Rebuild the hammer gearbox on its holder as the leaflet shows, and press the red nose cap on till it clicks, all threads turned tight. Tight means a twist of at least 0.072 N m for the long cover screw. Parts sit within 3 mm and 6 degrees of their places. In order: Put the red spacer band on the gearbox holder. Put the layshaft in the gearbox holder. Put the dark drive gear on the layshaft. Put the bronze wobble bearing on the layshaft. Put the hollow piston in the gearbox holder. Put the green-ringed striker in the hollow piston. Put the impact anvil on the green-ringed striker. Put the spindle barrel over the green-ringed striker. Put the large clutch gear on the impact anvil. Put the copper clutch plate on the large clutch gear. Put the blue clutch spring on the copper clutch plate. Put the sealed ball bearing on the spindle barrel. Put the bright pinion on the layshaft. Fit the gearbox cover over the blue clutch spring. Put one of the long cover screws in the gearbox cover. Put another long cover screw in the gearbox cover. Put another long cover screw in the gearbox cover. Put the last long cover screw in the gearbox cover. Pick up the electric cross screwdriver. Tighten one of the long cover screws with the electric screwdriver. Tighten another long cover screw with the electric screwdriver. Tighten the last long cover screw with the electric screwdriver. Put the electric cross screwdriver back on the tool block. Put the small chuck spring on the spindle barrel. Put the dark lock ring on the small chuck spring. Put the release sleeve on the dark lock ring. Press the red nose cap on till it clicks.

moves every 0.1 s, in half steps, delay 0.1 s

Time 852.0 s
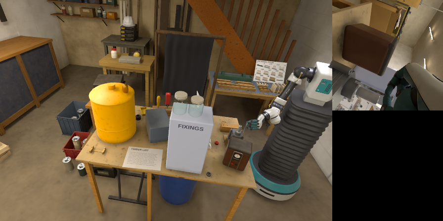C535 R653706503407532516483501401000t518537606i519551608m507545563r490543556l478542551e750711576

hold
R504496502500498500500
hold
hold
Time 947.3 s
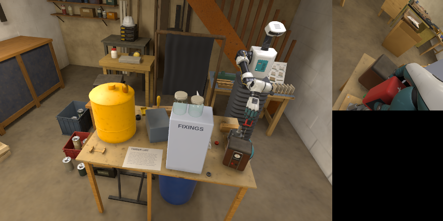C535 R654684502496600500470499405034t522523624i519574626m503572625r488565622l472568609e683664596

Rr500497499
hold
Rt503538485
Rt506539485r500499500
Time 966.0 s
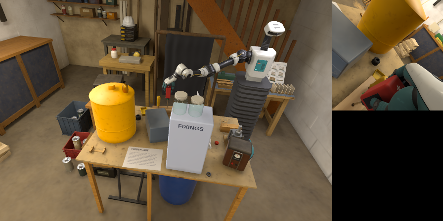C535 R515696606495600505406497466031t533526623i519574626m503569624r487563620l472568609e610662650

R505498504500492500500
R505504504
R505514504498496501500
R505528504
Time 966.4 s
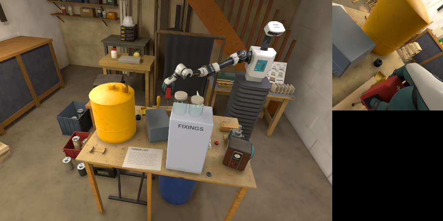C535 R514697606494600505408497461031t532525623i519574626m503569624r487563620l472568609e610662652

R505540504
R507550503
R508572502t489535486m502491498
R505584501
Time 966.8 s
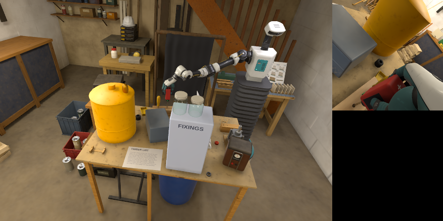C535 R514700606492600503409494460031t532526623i519575626m503569624r487563620l472568609e610664652

R498560497
R502512499
Rt496537485i500475493m500488496
R509492504501500502500
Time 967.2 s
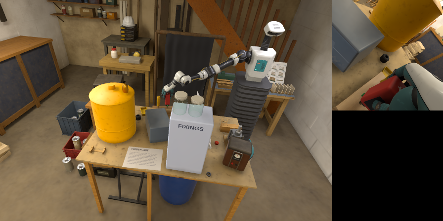C535 R514713606495600504408497460034t526524624i520574626m504571626r487563620l472568609e612666650

Rt498537484m500487495
hold
R507494503t499537484m501488495
Rt499520494i500487497m501494498
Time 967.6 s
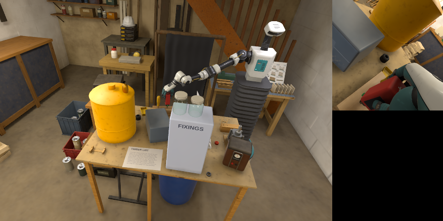C535 R514713606494600505408497460033t527525624i519575626m503571625r487563620l472568609e612666650

Rt499500500i501500500m500500501
R505496504t499498500i500502500m500502500r500502500l500502500
Rt498496500i500504500m500504500r500505500l500505500
R507496503t496488500i500509499m500510499r500512501l500514500
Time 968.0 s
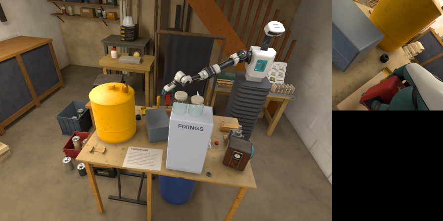C535 R514713606494600505408497460037t528522624i520576626m503573626r487563620l472569609e612667650

Rt491478500i501517499m500518499r500520502l500518500
Rt491484501i501510500m500513500l501514500
Rt493493500i501503500m501507500r500514500
Rt496500500l500503499
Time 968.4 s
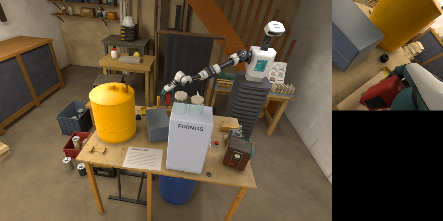C535 R514713606494600505408497460071t520504624i520591625m503589625r487582622l472588609e612667650

hold
R505482501r500502500l499503499
R505458501t499500500
R505434504
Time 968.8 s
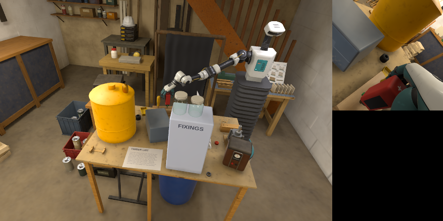C535 R514713606494600505408497460070t516504624i521589625m504590625r487589622l473589609e612666650

R507418503
R507418503
R507426503
R505448504
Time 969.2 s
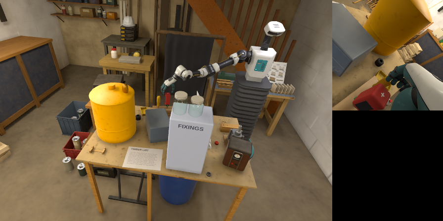C535 R514698606494600505408496460071t515504624i521589625m504590625r487590622l472590609e610663652

hold
R505492501
hold
hold
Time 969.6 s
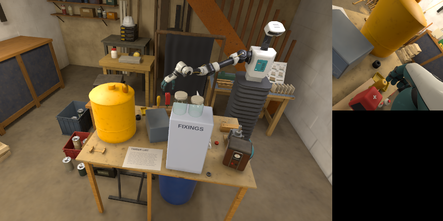C535 R514692606494600505408497460071t515504624i521589625m504590625r487590622l472590609e609661652

hold
hold
hold
R508496502
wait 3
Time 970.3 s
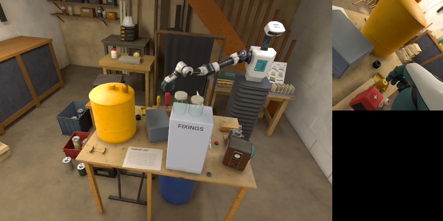C535 R515692606494600505408497460071t515504624i521589625m504590625r487590622l472590609e609661652

hold
Rt500499501i500503501m500494499r500499500
Rt500494501i498508501m500474490r500484497l501494501
Rt500488499i496513499m501461472r501459479l504468498
Rt500487498i495512498m502464458r503454455l507450477
Rt500490498m503481466r503471452l505460455
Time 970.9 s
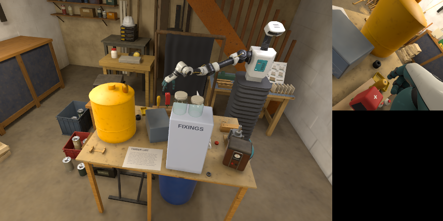C535 R515692606494600505408497460067t515495624i518600625m504555605r487558609l475566611e609661652

Rr502491471l502484457
Rm500498493r500499491l499501476
Rm500499494r500500498l500501493
Rr500501496l500501496
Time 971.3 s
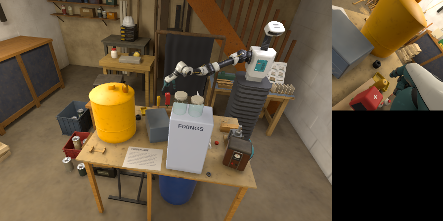C535 R515692606494600505408497460072t515488623i515605624m506543578r490540570l478539563e609661652

Rt500502501i500497501
R509500495496496498500t500517502i500483502
R515508486494488494500
R522520475489480490500i500488500
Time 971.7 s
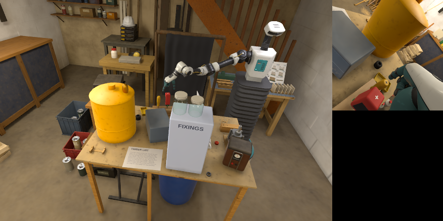C535 R515692605495600503409497458056t515497625i515594626m506543574r490541566l478539560e609661652

R531530465486474488500t500508499i500490499
R537538461482472485500t500510500i500489500
R542540461479470485500t500511500i500489500
R545542462477472486500t500510500i500495500
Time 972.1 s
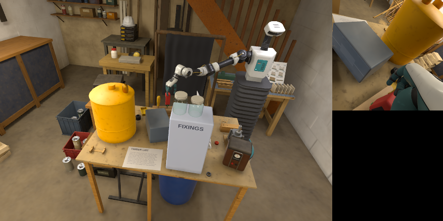C535 R522700597505600493418500442035t515511625i515580625m506543574r490541566l478539560e609662653

R546544461476472487500t500502500i500497500
R550544463474474488500t500502500
R553544464471476487500t500502499i500496499
R555554474473480486500t501513498i501486498m500500498r500500497l501500498
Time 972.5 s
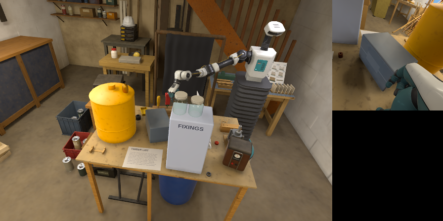C535 R531710588518596478431496428027t515517625i515575625m506543574r490541566l478539560e610664655

R556568488476486484500t500505499i500495499m500501500r500500499l501500499
R555582507483494482500t499498501i499504501
R550588526490500483500t499494501r500500501l500500501
R547592540495504484500
